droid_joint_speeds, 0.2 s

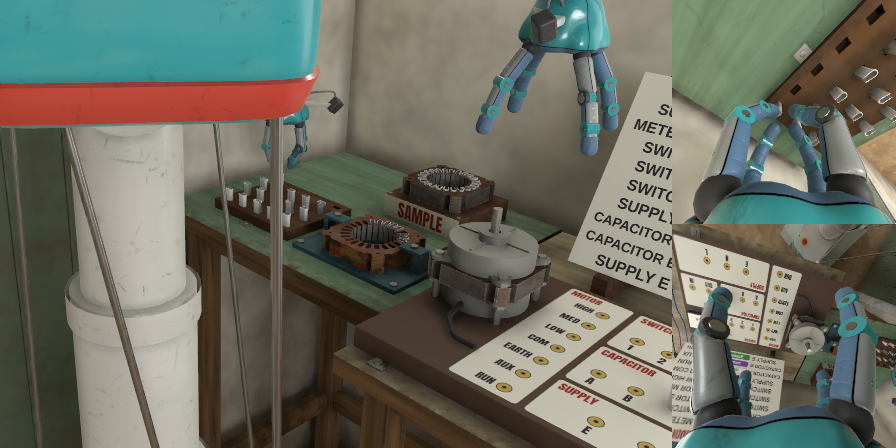R joints 82 22 -80 88 84 -82 -8, 419 -6 322, 0 0 -100, 0 100 0, 126, tips 0 -73 123, 72 0 123, 0 72 123, -72 0 123. L joints 4 32 26 63 27 -82 85, 297 627 68, 1 0 -100, 49 -87 0, 19, tips 0 16 123, 16 0 123, 0 -16 123, -16 0 123. Torso joints 681. Base. Camera -24 -689 534, 28 87 -40, 96 -28 6

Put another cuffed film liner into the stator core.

[0.00, 0.00, 0.00, 0.01, 0.00, 0.00, 0.01, 0.00, 0.000, 0.000, 0.000, 0.000, 0.000, 0.000, 0.000, 0.000, 0.000, 0.000, 0.000, 0.000, 0.03, 0.06, 0.06, -0.17, 0.04, 0.07, -0.07, 0.85, 0.000, 0.000, 0.000, 0.000, 0.000, 0.000, 0.000, 0.000, 0.000, 0.000, 0.000, 0.000, 0.000, 0.000, 0.000, 0.00]
